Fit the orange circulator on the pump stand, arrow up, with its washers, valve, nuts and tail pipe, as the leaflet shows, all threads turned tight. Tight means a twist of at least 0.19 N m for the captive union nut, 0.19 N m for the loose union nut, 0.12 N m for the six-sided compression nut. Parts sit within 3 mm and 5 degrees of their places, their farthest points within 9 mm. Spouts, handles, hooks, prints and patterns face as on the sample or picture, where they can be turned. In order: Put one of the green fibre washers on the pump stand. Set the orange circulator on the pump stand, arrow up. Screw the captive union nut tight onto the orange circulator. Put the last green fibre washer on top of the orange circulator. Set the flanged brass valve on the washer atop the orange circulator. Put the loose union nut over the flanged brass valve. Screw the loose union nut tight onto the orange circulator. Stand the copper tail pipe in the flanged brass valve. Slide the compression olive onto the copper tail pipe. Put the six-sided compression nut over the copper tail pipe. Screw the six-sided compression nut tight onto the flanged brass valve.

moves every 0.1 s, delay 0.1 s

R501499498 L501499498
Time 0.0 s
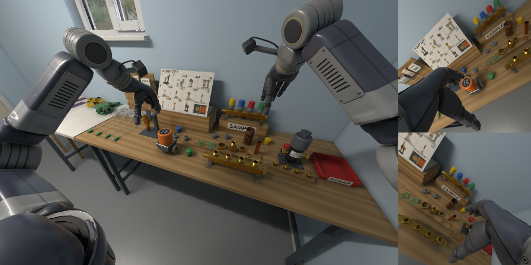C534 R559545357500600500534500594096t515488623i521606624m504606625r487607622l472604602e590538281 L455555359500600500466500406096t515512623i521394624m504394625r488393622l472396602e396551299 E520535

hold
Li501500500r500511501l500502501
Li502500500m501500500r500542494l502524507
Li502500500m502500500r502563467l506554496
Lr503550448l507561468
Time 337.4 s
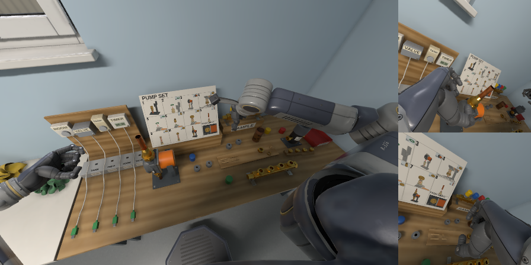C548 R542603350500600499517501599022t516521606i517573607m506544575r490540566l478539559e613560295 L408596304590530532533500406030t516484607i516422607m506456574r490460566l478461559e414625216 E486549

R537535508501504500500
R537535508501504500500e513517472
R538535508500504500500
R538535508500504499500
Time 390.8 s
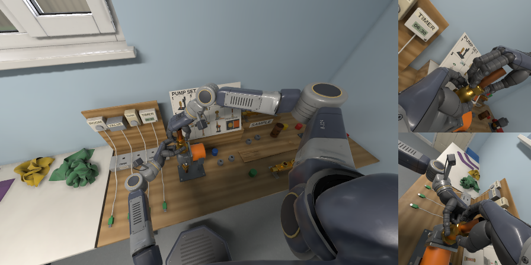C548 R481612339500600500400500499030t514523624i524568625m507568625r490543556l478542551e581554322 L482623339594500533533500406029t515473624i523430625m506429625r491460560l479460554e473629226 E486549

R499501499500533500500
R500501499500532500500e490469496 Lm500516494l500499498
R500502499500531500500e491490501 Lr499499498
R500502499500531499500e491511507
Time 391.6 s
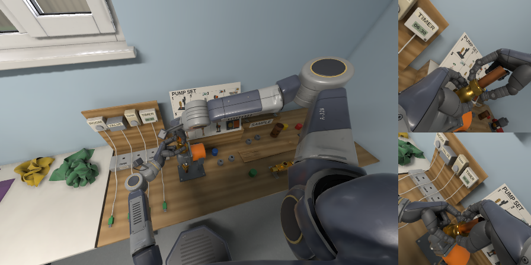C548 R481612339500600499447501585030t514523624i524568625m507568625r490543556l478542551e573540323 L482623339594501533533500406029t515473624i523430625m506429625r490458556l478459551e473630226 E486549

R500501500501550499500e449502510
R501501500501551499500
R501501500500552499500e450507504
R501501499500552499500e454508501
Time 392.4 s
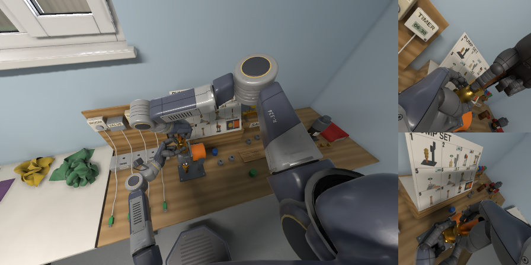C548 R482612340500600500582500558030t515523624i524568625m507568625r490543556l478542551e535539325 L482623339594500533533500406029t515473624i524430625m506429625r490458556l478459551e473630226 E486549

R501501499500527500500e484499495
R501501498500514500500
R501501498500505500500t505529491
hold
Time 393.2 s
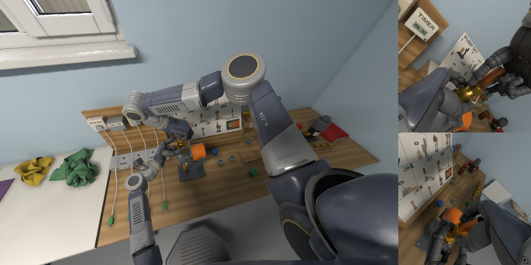C548 R482612340500600500596500527031t516522624i524569625m507568625r490543556l478542551e527537323 L482623339594500533533500406029t515473624i523430625m506429625r490458556l478459551e473630226 E486549

R500501498500496500500t500498500i500502500m500502500
R500500498500489500500t500497500i500503500m500503500
R500499498500479500500t500496500i500505500m500506500r500500501l500500501
R499499499500464500500t499490500i500512500m500512500r500498503l500499504e515485499
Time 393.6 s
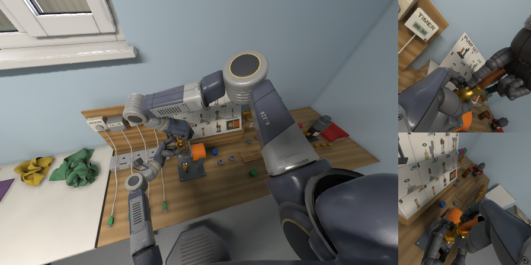C548 R482613339500600500592500539037t516519624i524571625m507571625r490543556l478542551e528537323 L482623339594500533533500406029t515473624i523430625m506429625r490458556l478459551e473630226 E486549

R500499499500451500500t499492500i500509500r500497504l500499503
R500500499500446500500t500495500i499506500m499506500r500498507l501498505e537490504
R500500499500446500500t500499500l500500503e548507509
R500499499500446500500r500500504l500500503
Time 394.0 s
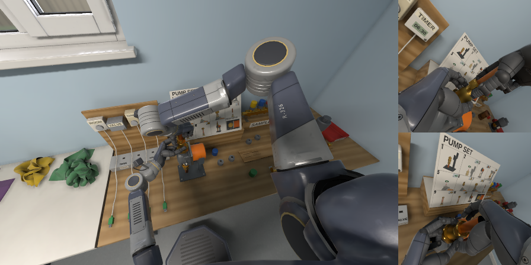C548 R482613340501600500541500591056t515511624i524581625m507582625r490540562l478540556e539531323 L482623339594500533533500406029t515473624i523430625m506429625r490458556l478459551e473630226 E486549

R499499499500445501500t500501500r500500502l500500502
R499499498500445500500r500500502e556499494
R499500498499447500500
R499499499499454500500l501500501e546518494
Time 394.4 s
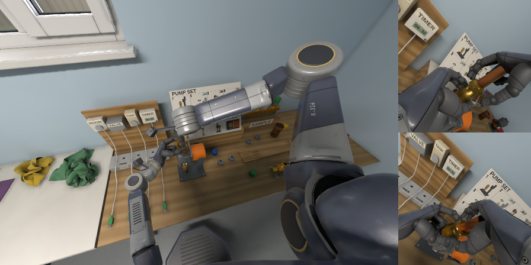C548 R482613339501600500460501592055t515512624i524582625m506582625r490540566l478540558e562533323 L482623339594501533533500406029t515473624i523430625m506429625r490458556l478459551e473630226 E486549

R500499499500462501500
R500500500500466501500l501499501
R499500500500467501500
R499500499500467500500
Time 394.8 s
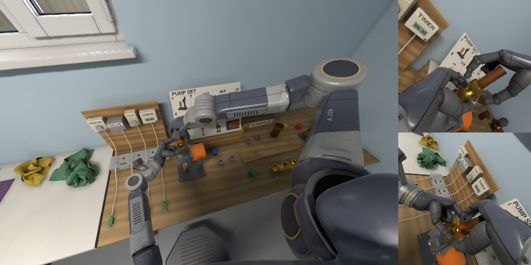C548 R481613339501600500416501554055t515512624i524582625m506582625r490540566l479539559e578540321 L482623339594501533533500406029t515473624i523430625m506429625r490458556l478459551e473630226 E486549

R499499498500467500500e509524501
R499500498500466500500
R500500499500462500500e494536507
R500500498500459500500
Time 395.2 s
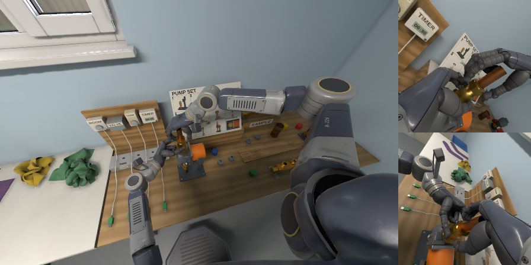C548 R481613339501600499400501498055t515512624i524582625m506582625r490540566l479539560e581554322 L482623339594501533533500406029t515473624i523430625m506429625r490458556l478459551e473630226 E486549

R499500498500454500500e475526511
R499500498501449500500
R499499498501445500500e451509514
R500500498500445499500
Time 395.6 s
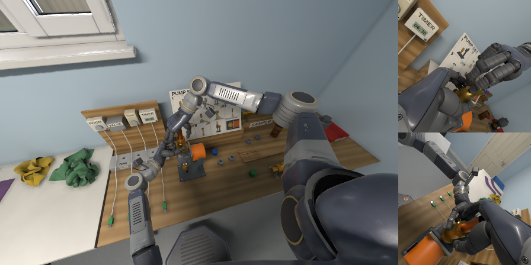C548 R482613339500600500421500438055t515512624i524582625m506582625r490540566l479539560e572562326 L482623339594501533533500406029t515473624i523430625m506429625r490458556l478459551e473630226 E486549

R500499498500453500500e450496508
R500500498500465500500
R500499499501480499500
R500499499501493499500
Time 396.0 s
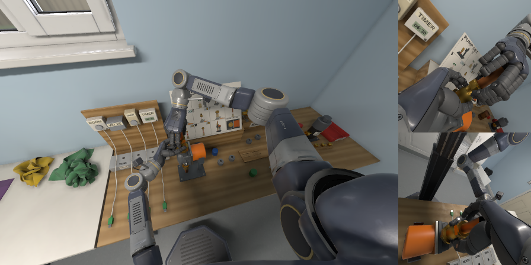C548 R482612339500600499473499404055t515512624i524582625m506582625r490540566l479539560e553561329 L482622339594500533533500406029t515473624i524430625m506429625r490458556l478459551e473629226 E486549

Lt504470489r500499500l500499500
hold
hold
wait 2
R500500498
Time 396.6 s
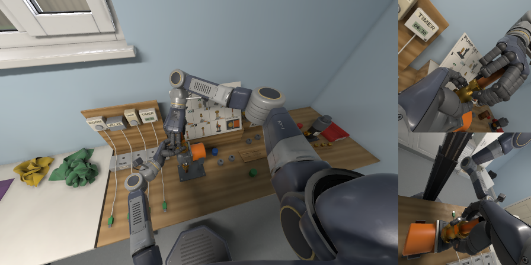C548 R482612339500600500475500403055t515512624i523582625m506582625r490540566l479539560e550561329 L482622339594500533533500406029t515473624i524430625m506429625r490457556l478458551e473630226 E486549

hold
R500500499
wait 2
R500499498t500505500i500495500m500495500
R500498498
Rt500505500i500495500m500495500
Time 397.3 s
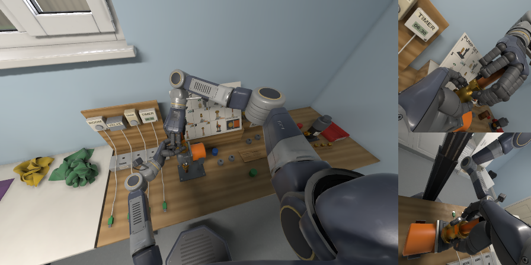C548 R482612339501600500475500403050t515514624i523579625m506579625r490540566l479539560e550561329 L482622339594500533533500406029t515473624i524430625m506429625r490457556l478458551e473630226 E486549

Rt500504500i500495500m500495500
Rt500504500m500495500
Rt500504500i500496500m500495500
R500500498500501501500t500504500i500496500m500495500
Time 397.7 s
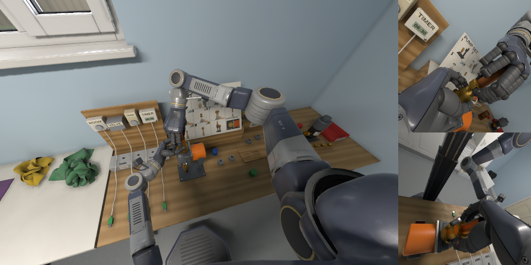C548 R482612339500600500475500403039t515519624i523573625m506573625r490540566l479539560e550561329 L482622339594500533533500406029t515473624i524430625m506429625r490457556l478458551e473630226 E486549

R500500498500504501500t500504500i500496500m500495500
R499499498500512500500t500499500i500496500m500495500
R499499499500521500500t500499500i500496500m501500500
R500500499501535500500i500496501m500501500e536501496
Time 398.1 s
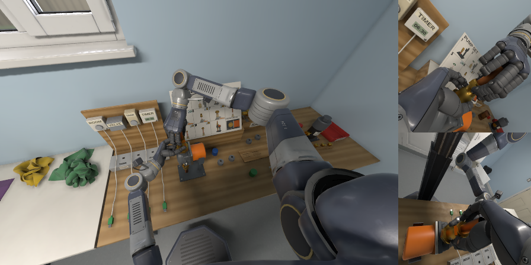C548 R482612338500600500463500407034t515519625i523569625m506569626r490540566l479539560e553562329 L482622339594500533533500406029t515473624i524430625m506429625r490457556l478458551e473630226 E486549

R500500499501548500500i500499501
R501499499500554500500t501512498i500497499m499492498r500500499l500500499e551494488
R500499499500555501500t502524495i499492497m499487496r500500497l500500497
R499499500500550501500t503530491i498487495m499485494e534477487
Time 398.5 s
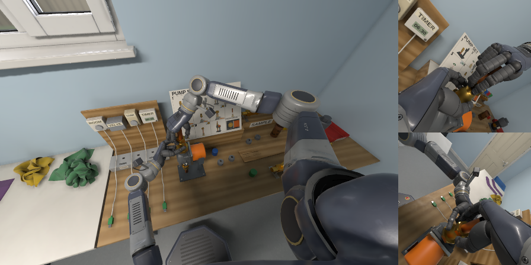C548 R482612339501600500411501455031t515522624i524567626m506569625r490540566l479539559e571561326 L482622339594500533533500406029t515473624i524430625m506429625r490457556l478458551e473629226 E486549

R498499500500544501500t502527492i498487496m500485494r500500497l501500497e519463490
R499499500500540500500t502527492i498486496m500483494r500500497l501501497
R499499500500535500500t501525492m500484494r500500497e497454493
R499499500500532501500r500500497l500500498e493466495
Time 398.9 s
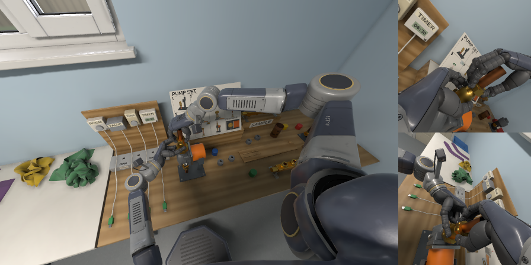C548 R481613339500600500402501519029t516524624i524566625m506568625r490540562l479540555e582548321 L482623339594501533533500406029t515473624i524430625m506429625r490457556l478458551e473630226 E486549

R500499499500531500500t501527491m499484494r500500497l500500498e495487499
R500499499500533500500l500500498e495510505
R500499500501535500500t501519495i498490497m500487496r500501497l500501498e493527510
R501499501501537500500t501518495e484526512
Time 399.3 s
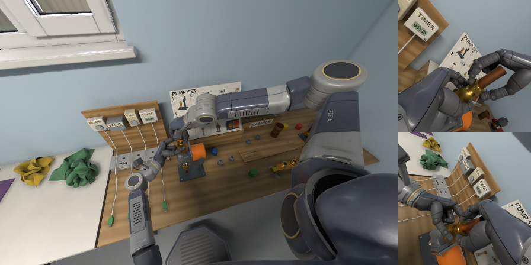C548 R481613339500600500422500562028t515524624i524566625m505569626r490540558l479540553e579540321 L482623339594500533533501406029t515473624i524430625m506429625r490457556l478458551e473630226 E486549

R501499501500543500500t501519495l500501499
R500499500500551499500t500519495r499501499l500501499
R501499500500555499500t500521495i498489497m499486495e444499512
R501499499500556500500t500521494r499502499e443494507
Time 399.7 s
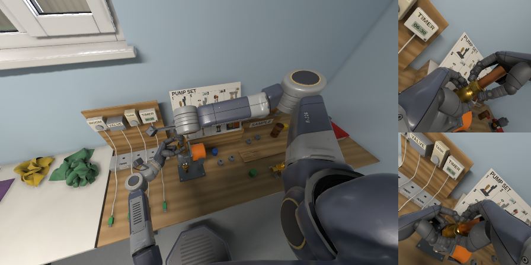C548 R481613339500600499480500598029t516523624i524566625m506568626r490541557l478541551e566548326 L482623339594501533533501406029t515473624i524430625m506429625r490457556l478458551e473630226 E486549

R502499499500555499500t500523494e446498503
R502500498500555499500t500520495i498491497m500488495e447487496
R503500497500555499500e449473489
R503499497500555499500t500523494i498489497m500486495e456477487
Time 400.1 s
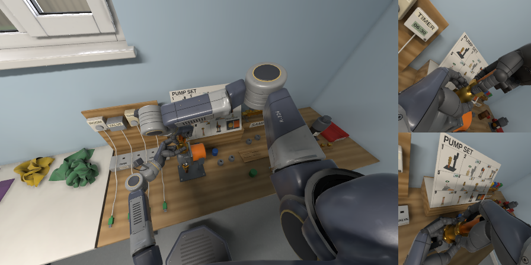C548 R482613339500600500568500574029t516523624i524566625m506568626r490543556l478541551e538541326 L482623339594500533533501406029t515474624i524430625m506429625r490457556l478458551e473629226 E486549

R502499497500547500500t501526492i498487496m500485494e468489490
R501499497500534500500t501528491m500484494e479493492
R501499497500519500500 Li499513497
R501499497499507500500
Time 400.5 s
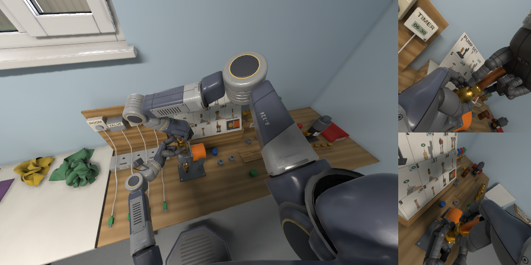C548 R482613339500600501595500530028t516523624i525566625m507568626r490543556l478541551e528537323 L482623339594500533533501406029t515474624i524430625m506430625r490457556l478458551e474629225 E486549

hold
hold
R500499498500500500500
hold
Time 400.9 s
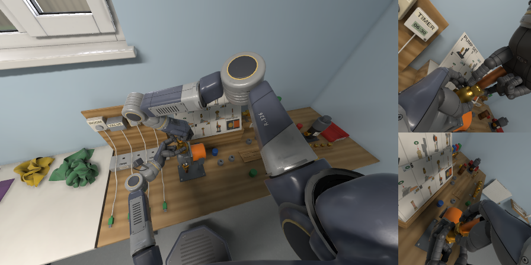C548 R482613339500600500596500527028t516524624i525566625m507568626r490543556l478541551e527538322 L482623339594500533533501406028t515474624i524431625m506430625r490457556l478458551e473629225 E486549

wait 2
Rt500521494i498490497m499487495
Rt500507499i499496499m500496499
Rt500499500i500501500m500501500
Rt500498500i500502500m500502500
Rt500497500i500503500m500503500
Rt499497500i500503500m500504500
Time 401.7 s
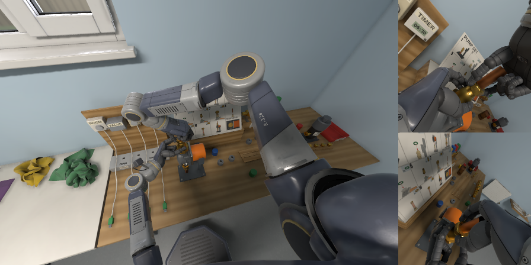C548 R482613339501600501596499526033t516521625i525568625m507570626r490543556l478541551e527538322 L482623339594500533533500406028t515474624i525430625m506429625r490457556l478458551e473629225 E486549

Rt499489500i500513500m500511500r500500503l500500503
Ri499515499m500510499r500499504l500499503
Rt500494500i499510500r500498507l501498506
Rt500499500i499502500r500499504l500499503
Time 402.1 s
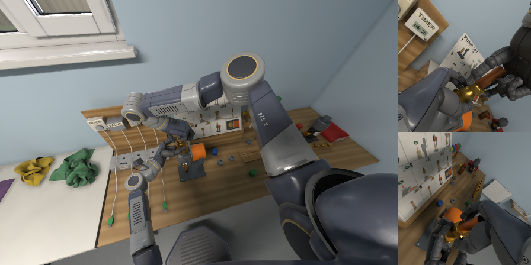C548 R482613339500600500596500527053t515512625i525580625m507580626r490542558l478541553e527538323 L482623339594500533533500406028t515473624i525430625m506429625r490457556l478458551e473630226 E486549

Rr500501503 Lt505470489
R500500499500499500500r500500502l500500502
R500500498500496500500
R501499498500488500500r500500502
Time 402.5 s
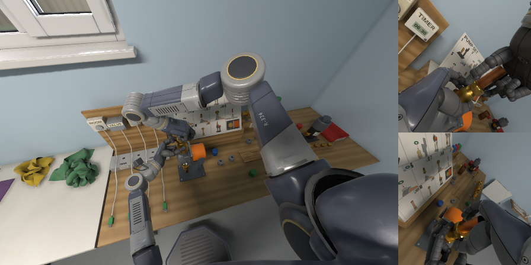C548 R482613339500600500596500528056t515511625i524582625m507582625r490542563l478540557e527538323 L482623339594500533533500406028t516473624i525430625m506429625r490457556l478458551e473630226 E486549

R500499499500478501500r500500502l501500501
R500499499500464501500l501500501e516485499
R500499499500452500500r500499501 Li497514496m499516493
R500499499500446500500l500500501e537491504
